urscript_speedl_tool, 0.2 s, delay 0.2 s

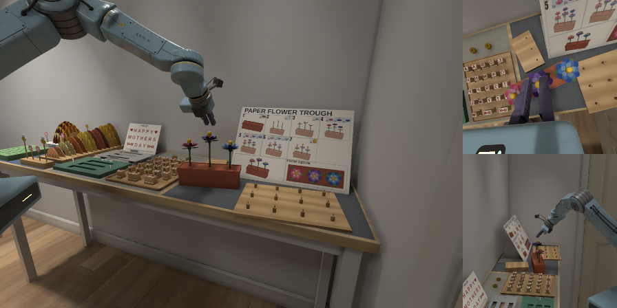R -65 78 701, 26 77 58, 92 -2 -39, 14. Camera 1084, 0 26 97, 100 -2 0

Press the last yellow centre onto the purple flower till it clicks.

speedl(in_tool([-0.008, -0.009, 0.011, -0.01, 0.66, 0.01]), a=5)
rq_move(255)
